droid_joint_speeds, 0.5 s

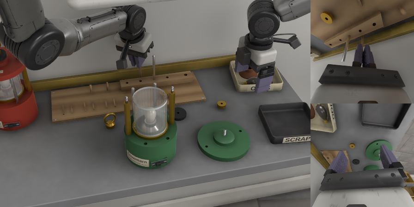R joints 25 58 -88 113 33 -59 -30, 240 -289 130, 0 1 -100, -98 -18 0, 87. L joints 21 4 -54 68 16 -63 10, 443 -20 88, 21 -16 -96, 63 78 0, 6. Torso joints 644. Base. Camera -558 140 786, 74 -16 -65, -21 -98 0

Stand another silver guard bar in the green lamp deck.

[0.00, 0.00, 0.00, 0.00, 0.00, 0.00, 0.00, 0.08, -0.07, 0.10, -0.03, 0.75, -0.08, -0.60, 0.27, 0.96, 0.000, 0.000, 0.000, 0.000]
